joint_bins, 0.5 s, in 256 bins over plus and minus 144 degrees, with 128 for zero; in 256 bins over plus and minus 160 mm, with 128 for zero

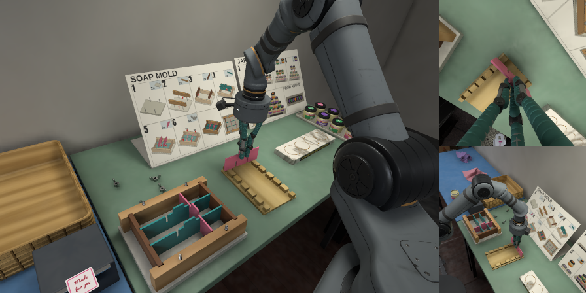R joints 50 -23 42 97 -12 48 63, 516 -302 69, 0 0 -100, 97 -23 0, 9. Torso joints 728. Base. Camera 163 255 539, 52 -64 -57, -74 -67 8

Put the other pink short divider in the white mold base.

127 129 120 126 125 139 123 0 128 128 128 128
